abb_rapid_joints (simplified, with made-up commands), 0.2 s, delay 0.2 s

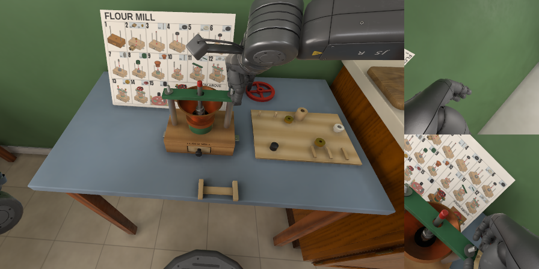R joints 124 28 -106 109 -105 70 -101, 505 -43 980, 1 -1 -100, 99 13 0, 19, tips 17 23 106, 17 71 108, 6 44 74, -10 40 66, -21 39 59. L joints -36 50 26 133 -103 -57 -41, 309 442 1122, 0 0 100, -97 -26 0, 96, tips 15 11 123, 21 -104 125, 4 -105 125, -12 -105 122, -28 -103 103. Torso joints 212. Base. Head 4 45. Camera 132 7 1291, 61 4 -79, 6 -100 -1
T_ROB_R: MoveAbsJ [124.1,27.8,-105.6,109.4,-105.2,70.1,-101.2], v10, fine, tool0;
T_ROB_R: g_MoveTo 19.5;
T_ROB_R: Set_thumb [16.8,23.0,106.1];
T_ROB_R: Set_index [16.8,70.9,108.0];
T_ROB_R: Set_middle [6.3,44.0,74.0];
T_ROB_R: Set_ring [-10.2,40.3,66.2];
T_ROB_R: Set_little [-21.1,38.6,59.1];
T_ROB_L: MoveAbsJ [-36.1,50.2,25.8,133.1,-103.1,-57.4,-41.3], v10, fine, tool0;
T_ROB_L: g_MoveTo 96.0;
T_ROB_L: Set_thumb [15.0,10.8,123.5];
T_ROB_L: Set_index [20.6,-103.8,124.6];
T_ROB_L: Set_middle [3.6,-104.6,124.8];
T_ROB_L: Set_ring [-12.1,-105.0,121.7];
T_ROB_L: Set_little [-28.1,-103.1,103.0];
Set_torso [212.0];
Set_base [0.0,0.0,0.0];
Set_head [3.5,45.0];

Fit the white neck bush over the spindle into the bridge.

T_ROB_R: MoveAbsJ [125.9,31.9,-104.5,109.5,-102.6,70.7,-106.0], v100, fine, tool0;
T_ROB_R: g_MoveTo 19.9;
T_ROB_R: Set_thumb [16.7,22.9,106.0];
T_ROB_R: Set_index [16.8,71.0,108.0];
T_ROB_R: Set_middle [6.3,44.0,73.6];
T_ROB_R: Set_ring [-10.3,40.0,65.8];
T_ROB_R: Set_little [-21.0,38.5,58.6];
T_ROB_L: Set_thumb [15.3,10.6,123.5];
T_ROB_L: Set_index [20.9,-104.2,124.3];
T_ROB_L: Set_middle [3.6,-105.2,125.0];
T_ROB_L: Set_little [-28.0,-102.9,103.7];
Set_base [0.0,-0.1,0.0];
